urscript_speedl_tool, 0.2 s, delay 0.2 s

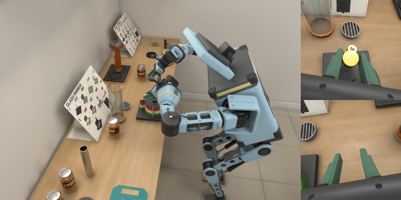R -5 1009 1502, -66 76 0, 1 1 100, 36. L -21 986 1259, -67 68 31, 41 0 91, 31. Base. Camera 1146, 0 63 78, 100 0 0

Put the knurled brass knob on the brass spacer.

speedl(in_tool([0.000, 0.000, 0.000, 0.00, 0.00, 0.00]), a=5) # right
rq_move(172) # right
speedl(in_tool([0.000, 0.003, 0.000, 0.00, 0.00, 0.00]), a=5) # left
rq_move(255) # left
set_base([0.000, 0.000, 0.00])
